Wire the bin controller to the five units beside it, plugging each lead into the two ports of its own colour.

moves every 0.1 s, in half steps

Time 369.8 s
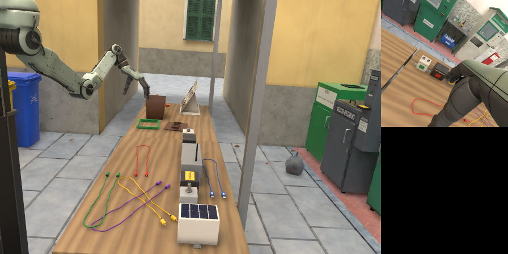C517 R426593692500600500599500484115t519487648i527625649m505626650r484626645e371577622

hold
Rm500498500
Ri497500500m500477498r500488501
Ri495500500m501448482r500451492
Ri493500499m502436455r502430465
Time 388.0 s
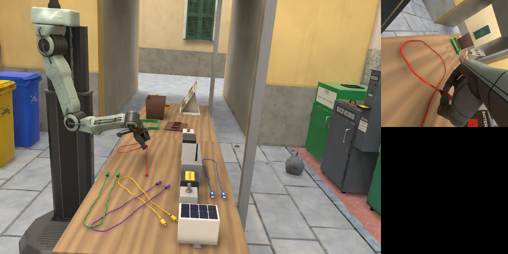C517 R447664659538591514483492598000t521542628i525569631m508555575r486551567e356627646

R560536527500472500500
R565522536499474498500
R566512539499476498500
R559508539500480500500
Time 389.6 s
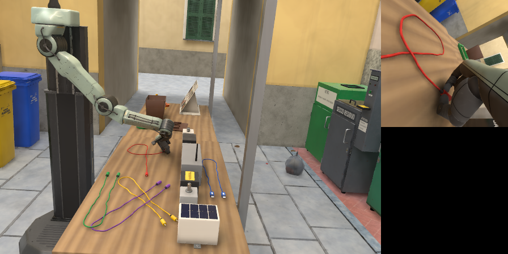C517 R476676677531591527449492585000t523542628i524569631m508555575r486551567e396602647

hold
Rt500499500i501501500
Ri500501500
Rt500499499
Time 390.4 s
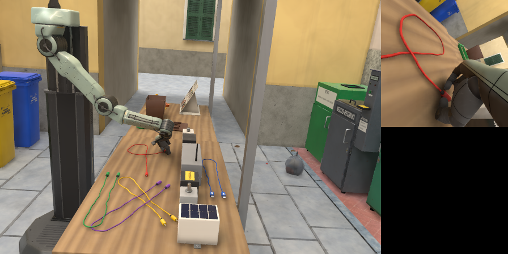C517 R476676677531591527449492585013t522534628i524579630m508554579r486550571e396603647

Rt501488501i499505500m500500507r500499506
Ri500499500m500499506r500500504
Rt502495501m500499504
Rt502497500m500499502r500500502
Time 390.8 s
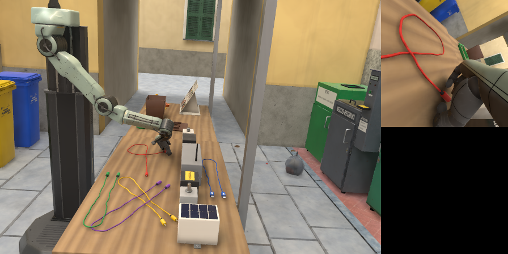C517 R476676677531591527449492585027t521523628i522586630m508553588r486548578e395603647

Rt502498501i500499500
Rt502499501m500500501
R497498499t502500501
R497488499t502501501
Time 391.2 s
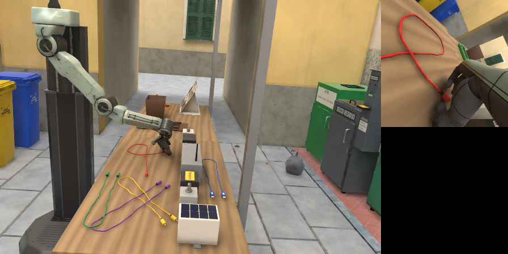C517 R476676677531591527449493585027t523522628i522585630m508552589r486548580e395603647

R500470500
R502454499t499503500
R500450500t498504500
R501456502t499504500
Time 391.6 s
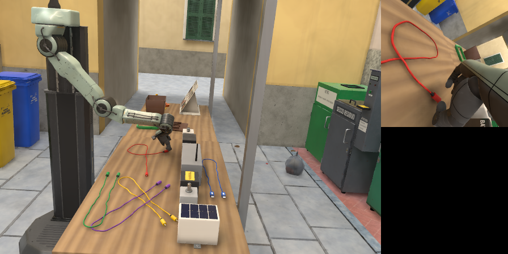C517 R476667677531591527449492586024t523526629i522585630m508552590r486548580e393605647

R501472502
R500488500t500501500
hold
hold
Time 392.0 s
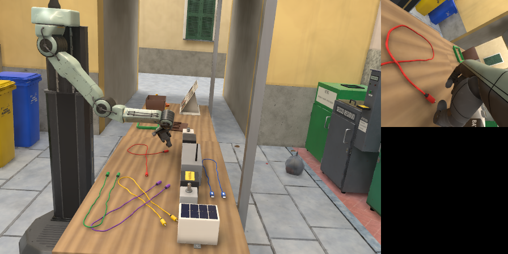C517 R476663677531591527449492586021t522528629i522585630m508552590r486548580e393605647

R500500500498510501500t500501500i500499500
R500500500497520504500t500504500i501495500
R498500501498530508500t500504500
R498500501497542511500t500504500i501495500
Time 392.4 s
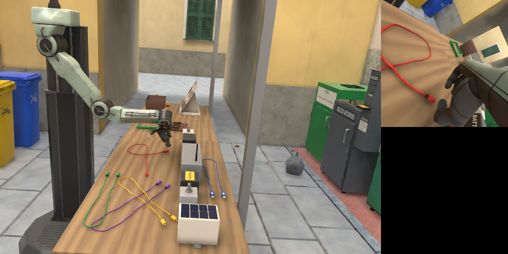C517 R476663676531593521462492592016t522531629i523581630m508552590r486548580e389608648

R499502498495552512500i500496501
R499502498496558514500t500502500
R499500498498560517500t500502500i500498500
R501500497500560516500t500500499i500498499
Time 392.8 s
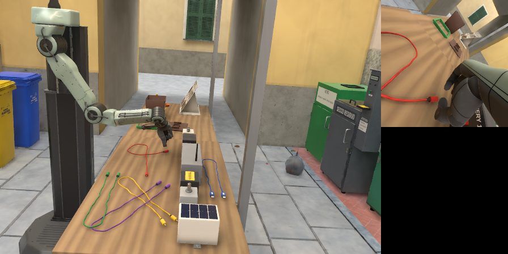C517 R476664675525597505505493600011t523534629i523577631m508552590r486548580e380616650

R501500497501562515500t500504498i501494497m500500497r500501498
R499502498504562516500t500501500i500501500m499500500r500501500
R499500498508560514500t500503499i500498499m500500499r500500499
R498500496508562514500t500500501i500503501m500500502r500500501
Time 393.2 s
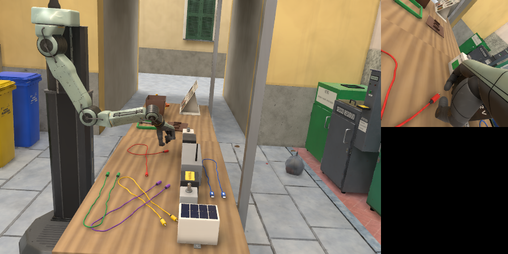C517 R475664675514599499551494586008t523536628i524575630m508552589r486549579e372621652

R496502497509562513500i500502501
R497502499511560512500r500500501
R499500498513560511500
R498500496514562509500
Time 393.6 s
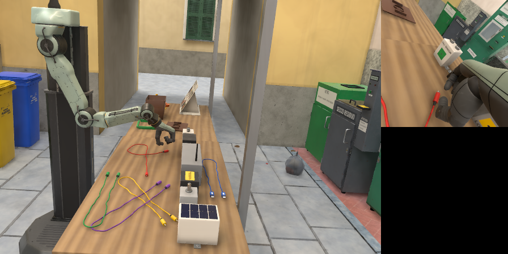C517 R475664674504600503585495553009t523536629i524577631m508552590r486549580e365624654

R496502497513562507500
R495502498514562506500
R496500500515560503500
R497500499516558500500
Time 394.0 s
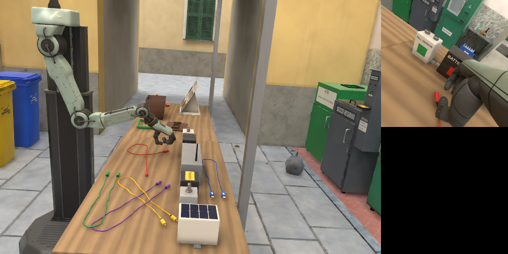C517 R474664674503599513600496507009t523536629i524577631m508552590r486549580e358627657

R497502499516558500500
R497502499515558499500
R496502500514558497500
R496500500515558494500
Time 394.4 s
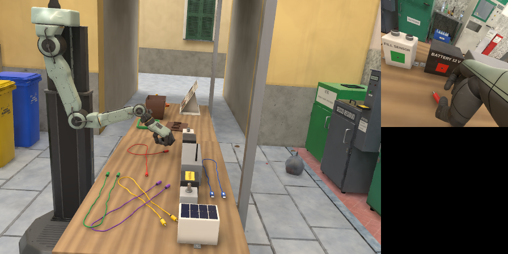C517 R474665674512597522593497463009t523536629i524577631m508552590r486549580e353628659

R496500500515556494500
R496502500512556493500
R498502501511554492500
R498502501509548491500
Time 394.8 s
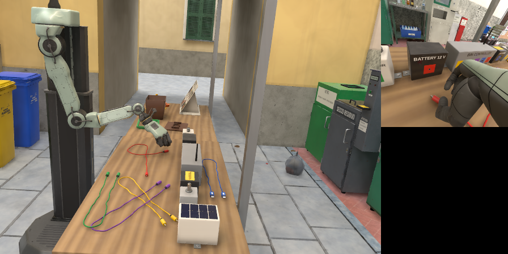C517 R473665674528593524568498427009t523536629i524577631m508552590r486549580e351629662

R494502497505534493500
R485504490504520495500
R484506488502510499500
hold
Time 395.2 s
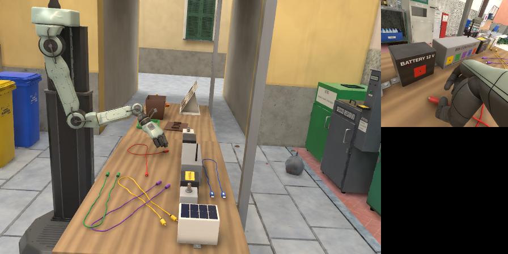C517 R471665672536591521554498416009t523536629i524577631m508552590r486549580e349629662

R497502499
hold
hold
R508516507
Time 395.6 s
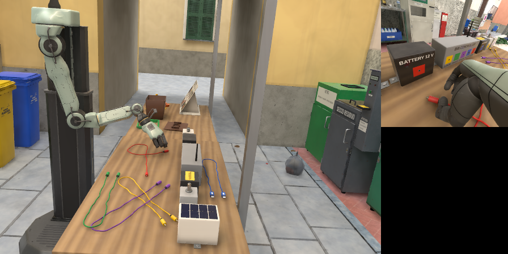C517 R471666672535591520554498416009t523536629i524577631m508552590r486549580e349629662

R518532513
R519542515
R515542510
R506536503
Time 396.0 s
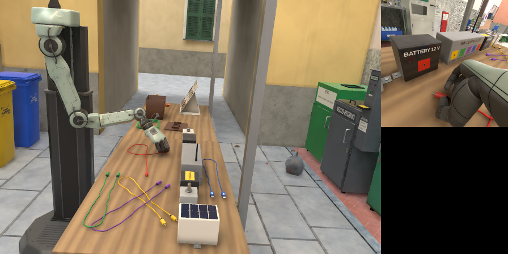C517 R475674675535591520554498416009t523536629i524577631m508552590r486549580e352628663

R500524500
R498512501
hold
R500504500t499499501
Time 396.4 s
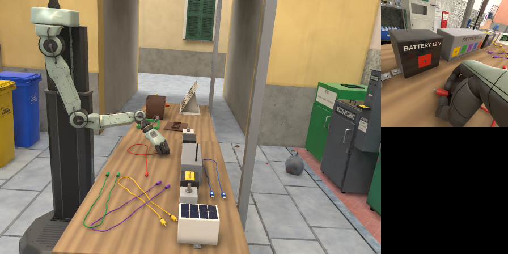C517 R475677675535591520554498416008t523537628i524577631m508552590r486549580e352628664

Rt499498501
Rt499501501i500498500
Rt499504501i500495500
Ri500495500
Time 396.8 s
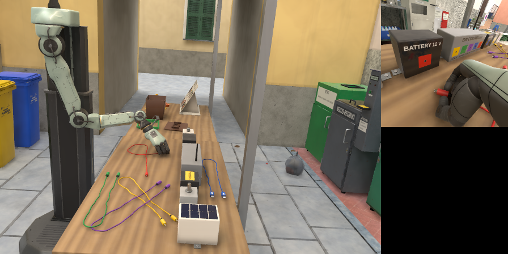C517 R475677675535591521554498416005t523539628i524574631m508552590r486549580e352628663

Rt500503500i501495500
Ri501495500
Ri500499500
Rt500498500i500499499m500500499r500500499
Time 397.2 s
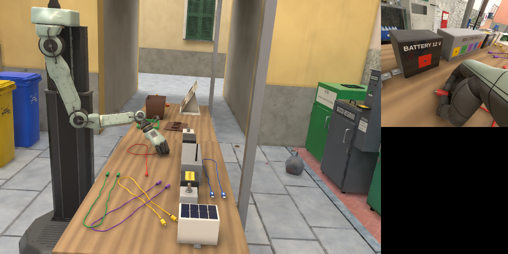C517 R475677675535591521554498416002t523540628i524571631m508552590r486549580e352628664

Rt500500499i500497498m500500496r500500496
hold
Rt500502500i501496499m500500496r500500496
Rm500500496r500500497
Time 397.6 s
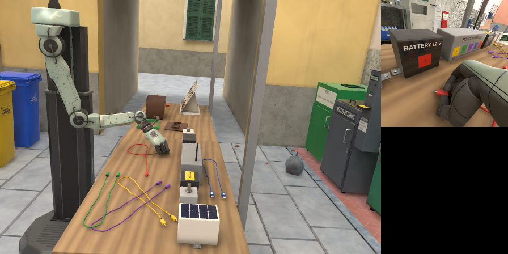C517 R475677675535591520554498416002t523540627i525569630m508552585r486549575e352628663

Rm500500496r500500497
Rt499503500i500497499m500500496r500501497
R500500500t500505499i501495498m500500497r500501497
R500484500t501512495i502488494r500501498
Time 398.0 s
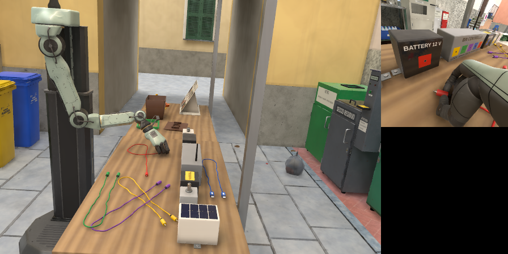C517 R475677675535591520554498416001t523540628i525569631m508553580r486550571e352628663

R500468500t502520490i504481489m500501498
R499458503500512500500t502517492i503484491m500501497r500501498
R501460502500524500500t501512494i502489494m500500497r500501497
R508462502500536500500t501510495i502491495m500501497r500501497
